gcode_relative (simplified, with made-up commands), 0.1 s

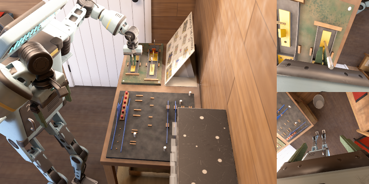R 396 -171 491, 0 0 -100, 0 -100 0, 110. L 219 614 50, 3 -8 -100, -93 -37 0, 5. Base. Camera 919 -540 1124, -36 61 -70, 88 47 -5

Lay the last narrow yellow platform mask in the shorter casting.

T2 G91 G1 X0.0 Y0.0 Z0.0 A0.0 B0.0 C0.0 S14.8
